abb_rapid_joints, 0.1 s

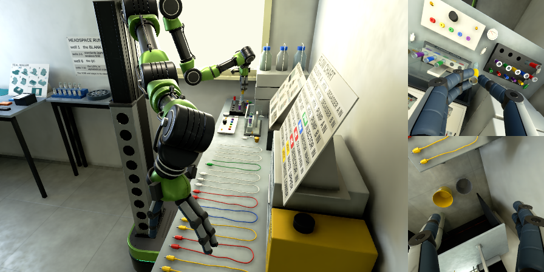R joints 65 58 39 -25 -108 -45, 342 -879 322, 17 -27 -95, 91 -33 26, 126, tips 0 -75 146, 12 74 147, -12 74 147. L joints 18 9 103 -41 -105 -107, 468 419 223, 0 -1 -100, -26 97 -1, 6, tips 0 11 145, 12 -12 146, -12 -13 146. Torso joints 825. Base. Camera 458 -1247 757, -13 87 -47, 99 13 -3
T_ROB_R: MoveAbsJ [65.3,57.7,39.4,-25.4,-107.6,-45.5], vmax, fine, tool0;
T_ROB_R: g_MoveTo 126.1;
T_ROB_R: Set_thumb [0.0,-74.8,145.6];
T_ROB_R: Set_index [11.5,73.6,146.7];
T_ROB_R: Set_middle [-11.5,73.6,146.7];
T_ROB_L: MoveAbsJ [18.3,8.8,103.3,-41.1,-105.0,-107.1], vmax, fine, tool0;
T_ROB_L: g_MoveTo 6.0;
T_ROB_L: Set_thumb [0.0,10.7,144.9];
T_ROB_L: Set_index [11.5,-11.7,146.3];
T_ROB_L: Set_middle [-11.5,-13.0,146.5];
Set_torso [825.3];
Set_base [0.0,0.0,0.0];

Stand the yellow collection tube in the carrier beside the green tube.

T_ROB_R: MoveAbsJ [65.3,57.6,39.6,-25.4,-107.7,-45.5], vmax, fine, tool0;
T_ROB_L: MoveAbsJ [10.0,10.2,101.9,-38.4,-101.2,-110.4], vmax, fine, tool0;
T_ROB_L: g_MoveTo 0.0;
T_ROB_L: Set_thumb [0.0,5.8,143.1];
T_ROB_L: Set_index [11.5,-8.8,145.2];
T_ROB_L: Set_middle [-11.5,-8.9,145.2];
Set_base [-0.1,0.1,0.0];
